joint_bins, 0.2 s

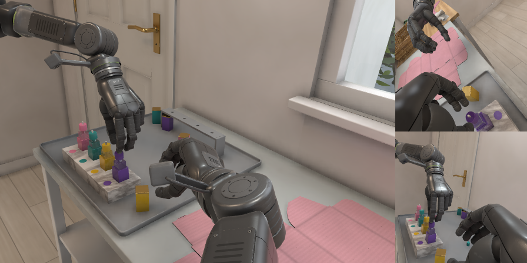R joints 57 78 -54 114 148 -38 -41, 430 -185 158, -9 71 -70, 66 57 50, 36, tips 15 21 124, 21 72 125, 4 72 125, -12 73 122, -28 75 109. L joints 111 33 -101 100 120 -52 -35, 457 15 128, -1 0 -100, 5 100 0, 25, tips 15 -27 124, 23 -67 126, 6 -67 125, -10 -41 66, -22 -39 60. Torso joints 185. Base. Camera 149 -551 472, 62 65 -44, 74 -68 5

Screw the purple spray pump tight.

128 128 128 128 128 128 128 97 128 128 128 128 128 128 128 128 128 128 128 128 128 128 128 128 128 128 129 126 130 131 66 128 128 128 128 128 128 128 128 128 128 128 128 128 128 128 128 128 128 128
